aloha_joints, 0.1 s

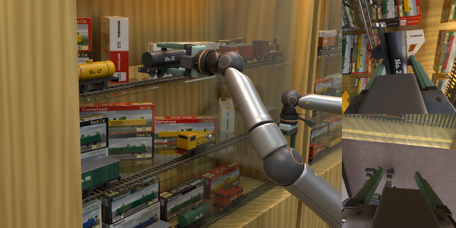R joints 131 34 -117 77 -58 97 -144, 484 -232 1090, 0 0 -100, 0 -100 0, 80. L joints 143 41 -97 59 -100 48 -66, 612 346 1502, 100 0 1, -1 1 100, 54. Torso joints 287. Camera -251 1358 1647, 62 -75 -23, -77 -63 2
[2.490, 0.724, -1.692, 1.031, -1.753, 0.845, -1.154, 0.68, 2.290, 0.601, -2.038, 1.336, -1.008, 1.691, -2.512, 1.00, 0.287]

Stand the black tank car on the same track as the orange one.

[2.432, 0.647, -1.677, 0.898, -1.729, 0.798, -1.216, 0.56, 2.290, 0.602, -2.038, 1.335, -1.008, 1.691, -2.513, 1.00, 0.287]
